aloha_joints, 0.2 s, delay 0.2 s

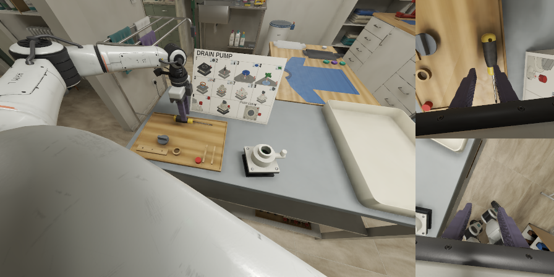R joints 105 73 -79 122 -72 109 -75, 341 -320 265, 0 0 -100, -80 -60 0, 56. L joints 89 61 -98 88 -90 80 -42, 491 387 75, 1 0 -100, 93 36 1, 37. Torso joints 376. Base. Head 32 52. Camera 134 39 527, 52 32 -79, 53 -85 0
[1.548, 1.069, -1.715, 1.536, -1.579, 1.400, -0.737, 0.29, 1.836, 1.275, -1.383, 2.131, -1.256, 1.901, -1.301, 0.43, 0.376, 0.000, 0.000, 0.000, 0.558, 0.914]

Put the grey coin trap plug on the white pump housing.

[1.577, 1.370, -1.725, 1.915, -1.620, 1.428, -0.657, 0.29, 1.836, 1.275, -1.384, 2.131, -1.256, 1.900, -1.302, 0.43, 0.375, 0.000, 0.000, 0.000, 0.557, 0.914]
